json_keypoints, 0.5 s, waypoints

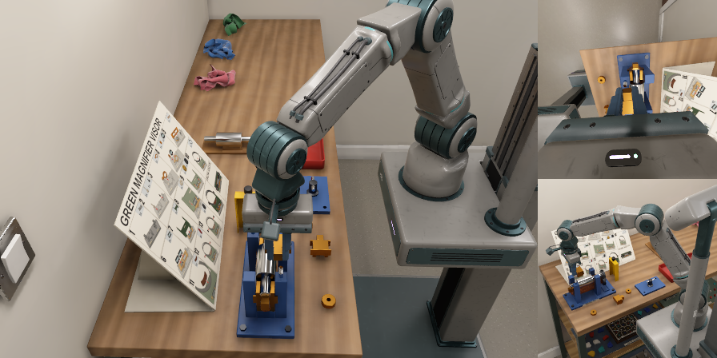R 448 389 1072, 0 0 -100, 100 1 0, 15. Base. Camera 431 913 1684, 4 -76 -65, -100 -4 -2
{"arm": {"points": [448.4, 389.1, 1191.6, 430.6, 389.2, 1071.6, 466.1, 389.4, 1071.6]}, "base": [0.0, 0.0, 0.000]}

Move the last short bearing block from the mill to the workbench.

{"arm": {"points": [362.4, 305.7, 1073.0, 352.0, 305.2, 953.0, 372.5, 305.4, 953.0]}, "base": [-0.2, 0.0, 0.000]}
